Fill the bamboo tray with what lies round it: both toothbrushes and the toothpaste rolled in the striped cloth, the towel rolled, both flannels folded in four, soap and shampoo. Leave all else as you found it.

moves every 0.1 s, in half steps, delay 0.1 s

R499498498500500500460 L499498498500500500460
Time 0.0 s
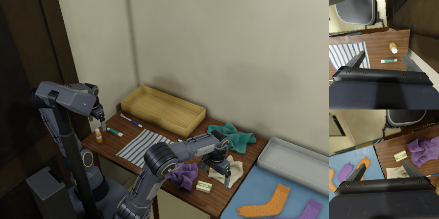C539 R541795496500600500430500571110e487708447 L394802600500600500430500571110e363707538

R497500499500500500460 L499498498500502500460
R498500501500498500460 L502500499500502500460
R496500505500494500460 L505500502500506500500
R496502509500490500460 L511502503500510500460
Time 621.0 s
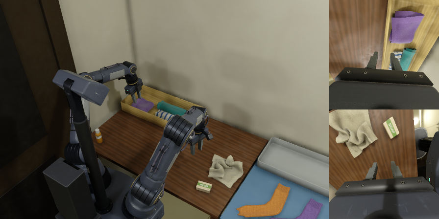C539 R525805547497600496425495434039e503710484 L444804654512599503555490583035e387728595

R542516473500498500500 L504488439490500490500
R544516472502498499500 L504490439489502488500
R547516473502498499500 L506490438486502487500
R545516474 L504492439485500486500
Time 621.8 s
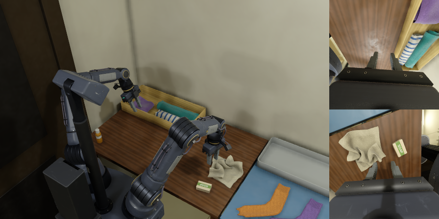C539 R544813537497600497427496431039e508713483 L447800629531594486555494583035e376721586

R537516477499498498500 L505494443485500486500
R536516478 L504494446487502485500
R531516481 L505494451487502485500
R527516483502498499500 L503494452487502485500
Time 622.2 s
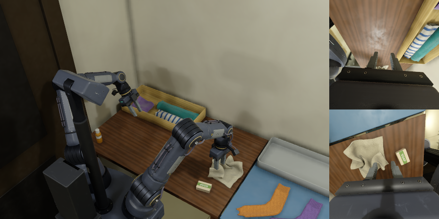C539 R552817532498600497428496431039e511715484 L448799618541588477555497584035e371719582

R524516486 L504494453487502485500
R523516487 L503494452487500485500
R519518489 L505494451486500483500
R519520489502500499500 L505494451486502480500
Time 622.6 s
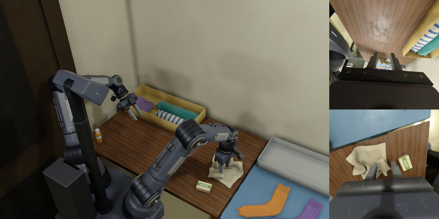C539 R557820530498600497429497430039e514717484 L449798608550581469555498584035e367718580

R518520490 L504494453486502480500
R516522489502498499500 L504494453485500481500
R516524489502498499500 L504496453485500481500
R518522490 L504496456487502482500
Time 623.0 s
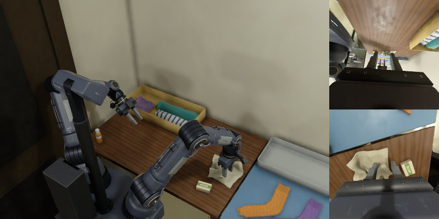C539 R561825528499600498429498429039e516719485 L451797598560569460555499583035e364717578

R516522491502500499500 L503496459487502482500
R514522493 L503496462489502484500
R512518492502500499500 L502496467488500486500
R510516493502498499500 L501496470491500487500
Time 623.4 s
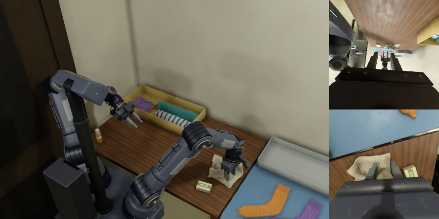C539 R565830526499600499429499429039e520721486 L452797590568558454556500583035e361718578

R508514494 L501496477493500490500
R505510497502500499500 L501498484494502492500e490510510
R503504498 L500498490e492510510
L498500494
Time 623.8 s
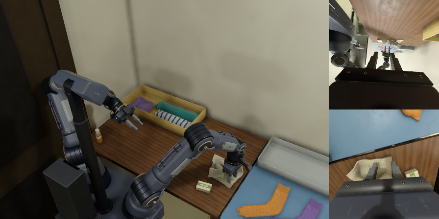C539 R567833525499600500430500429039e521723487 L452797586571551451556500583035e359719578

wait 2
L499498498
R499500498
R499504498499498498500
R496512498499496498500
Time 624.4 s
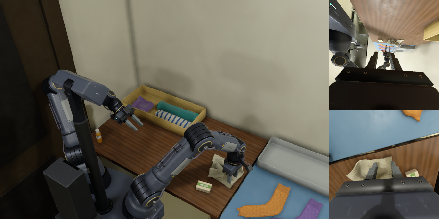C539 R567833525500600500430500429039e522723487 L452797586571551451557500582035e359720579

R494518499500494500500
R496524498500494500500
R497526499500494500500
R497524499
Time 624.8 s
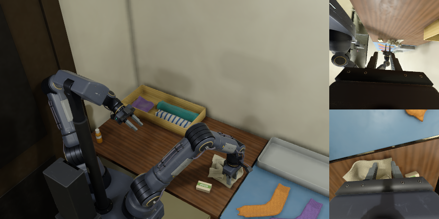C539 R566837525500600500432500426039e523724488 L452797586571551451557500582035e359720579

R497520499
R499514498
hold
R499502498502500499497
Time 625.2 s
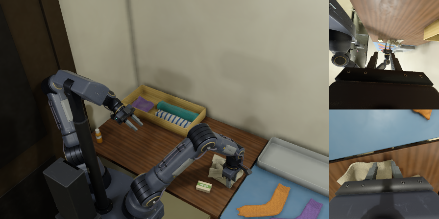C539 R566841525500600500434500425039e525726489 L452797586571551451557500582035e359720579

R499500498502500499508
hold
hold
hold
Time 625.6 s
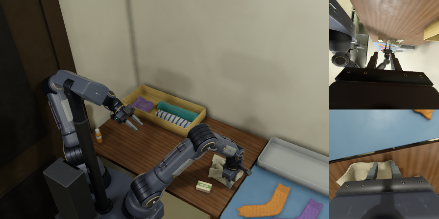C539 R566842525500600500433501425037e525726489 L452797586571551451557500582035e359720579

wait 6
R500500500
hold
hold
hold
hold
R497502499
R497504499
R499504498
R499504498498498501496
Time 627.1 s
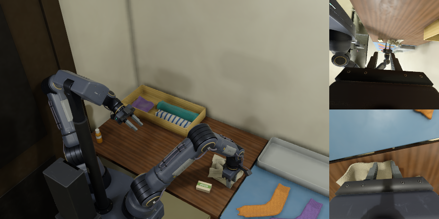C539 R566842525501600500433501425037e525727489 L452797586571551451557500582035e359720579

R499506498
R499506498500500500500
hold
hold
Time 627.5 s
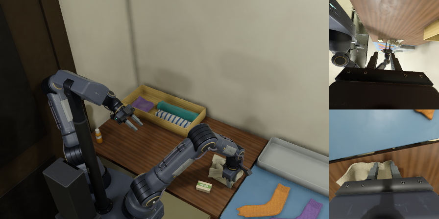C539 R566842525501600500434501425034e525727489 L452797586571551451557500582035e359720579

hold
R496506498498500501496
hold
hold
hold
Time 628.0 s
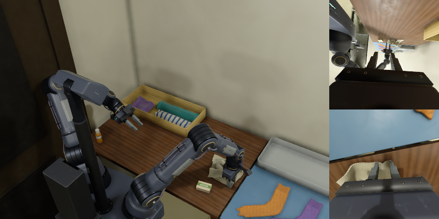C539 R566842526501600500434500425030e525727489 L452797586571551451557500582035e359720579

R498506497500500500495
hold
hold
hold
R498506497498500501496
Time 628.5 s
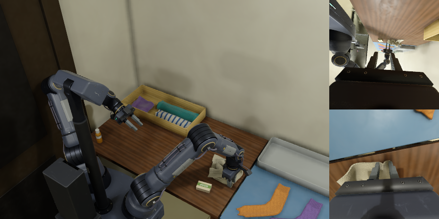C539 R566842526501600500434501425025e525727489 L452797586571551451557500582035e359720579

hold
hold
hold
R496506498500500500496
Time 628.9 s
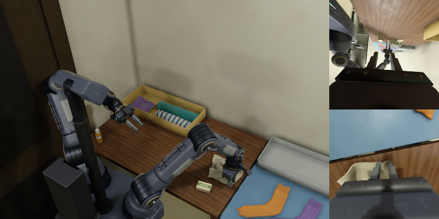C539 R566842526501600500434501425022e525727490 L452797586571551451557500582035e359720579

hold
hold
hold
R498506497499500503491
R498506497499500503491
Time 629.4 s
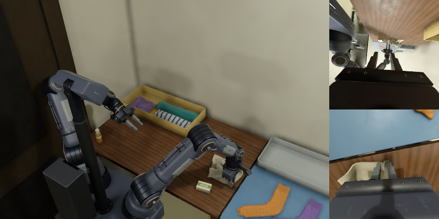C539 R566842526501600500434501425018e525727489 L452797586571551451557500582035e359720579

R497506495498500501495
R497506495498500501495
hold
hold
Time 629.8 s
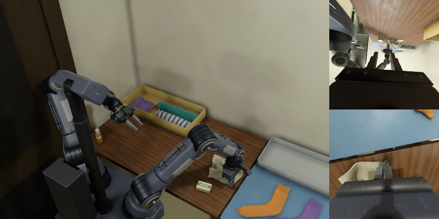C539 R566842526500600500434500425005e525727489 L452797586571551451557500582035e359720579

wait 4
R496500498
R496490501
R496474505
R498458508
R498448511500502500500
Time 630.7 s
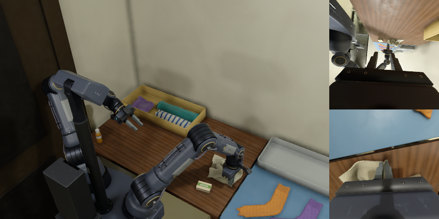C539 R566840526500600500434500425005e524726489 L452797586571551451557500582035e359720579

R497442514
R495440513500502500500
R493440515500502500500
R493440515500504500500
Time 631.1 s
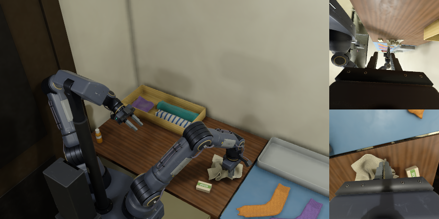C539 R566829529500600500433500426005e520722487 L452796586571551451557500582035e359720579

R490442514500506500500
R489440515500508500500
R487438516500508500500
R485434520500510500500
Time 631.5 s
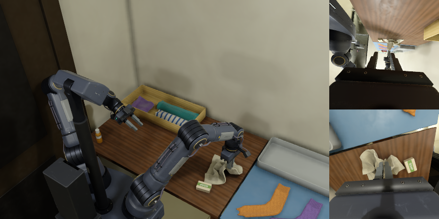C539 R564816532500600500430500429005e515718485 L452797586571551451557500582035e359720579

R482432520500512500500
R482432520500514500500
R480434521500516500500
R478436520500516500500
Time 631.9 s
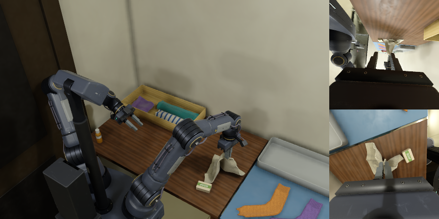C539 R561802537500600500424500435005e511715484 L452797586571551451557500582035e359720579

R476436522500518500500
R475438520500518500500
R472444519501516502500
R468446520501516502500
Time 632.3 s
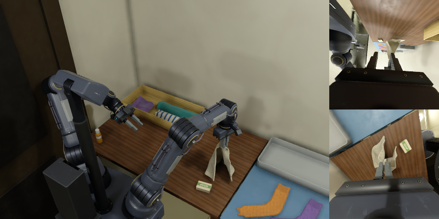C539 R556789541500600499417500444005e507713483 L452797586571551451557500582035e359720579

R466450521500518500500
R463448523500518500500
R457448525500520500500
R452448526500520500500
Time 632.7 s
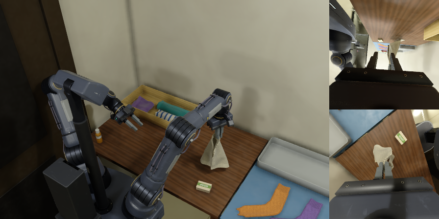C539 R549779546500600500411500455005e504711482 L452797586571551451557500582035e359720579

R449450528500522500500
R446452528500522500500
R448458526500522500500
R448460526500522500500
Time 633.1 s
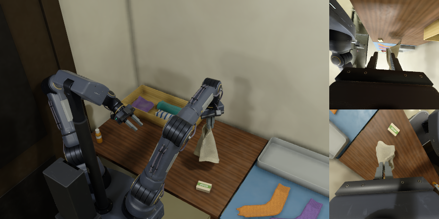C539 R539768552500600499405500469005e501710483 L452797586571551451557500582035e359720579

R445464526500522500500
R447472525500522500500
R450478523501522502500
R449484518501524502500
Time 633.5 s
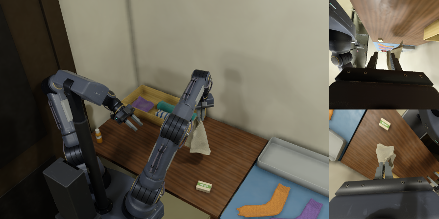C539 R528761558501600499401501484004e499709485 L452797586571551451557500582035e359720579

R449488514500522500500
R446490510500522500500
R443490505500522500500
R442490501501524502500
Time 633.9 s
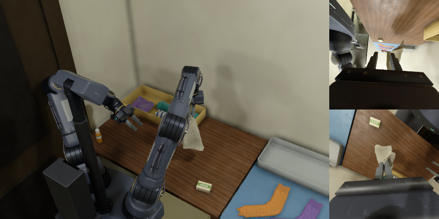C539 R517758561500600499400500501004e497708486 L452797586571551451557500582035e359720579

R441490499501524502500
R443492498500522500500
R444494497500520500500
R451496495500520500500
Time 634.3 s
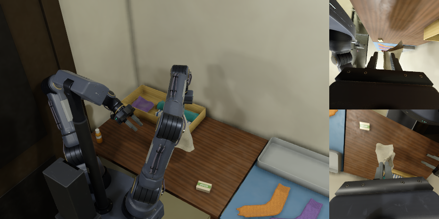C539 R505757562500600500401500517004e494707485 L452797586571551451557500582035e359720579

R455496495500520500500
R458498492500518500500
R463500492501516502500
R464498493501516502500
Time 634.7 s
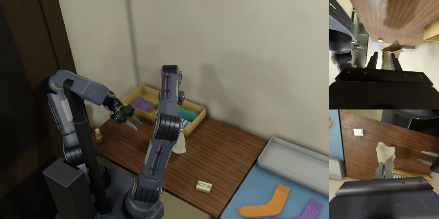C539 R496756561500600499405501530004e492706484 L452797586571551451557500582035e359720579

R465498492500518500500
R465498492500516500500
R469498490500514500500
R472498491500514500500
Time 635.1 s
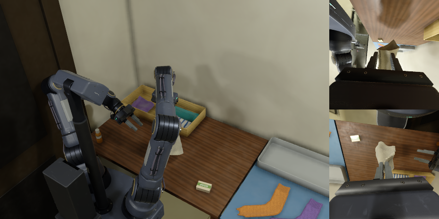C539 R488756560500600500409500541004e491706482 L452797586571551451557500582035e359720579

R477500492500512500500
R484500494500508500500
R488498496500506500500
hold
